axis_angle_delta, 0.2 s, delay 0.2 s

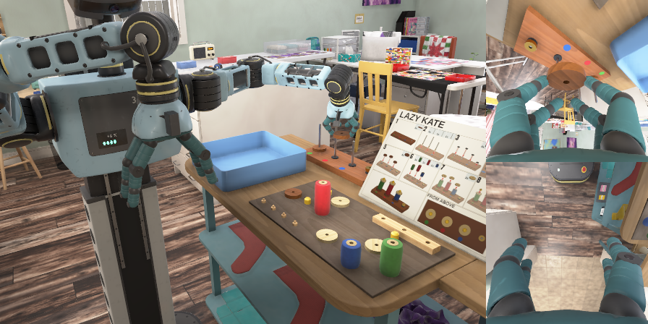R 508 -43 1154, 0 0 -100, 0 100 0, 112, tips 19 -66 131, 19 66 131, -19 66 131, -19 -66 131. L 150 703 1008, -31 44 -84, -81 -58 0, 47, tips 18 31 131, 19 -33 131, -19 -13 127, -19 13 127. Base. Camera 1049 -229 1408, -80 48 -37, 53 85 -5

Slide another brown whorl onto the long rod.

right position: 0.0 0.0 0.0; rotation: 0.54 -0.84 0.10 0.1
left position: -8.8 6.8 2.2; rotation: 0.01 0.04 1.00 11.9; gripper: 3.2; thumb: 0.0 -1.3 -0.2; index: 0.0 2.1 -0.4; middle: 0.0 0.1 0.0; ring: 0.0 -0.1 0.0
base: 0.0 0.0 0.0
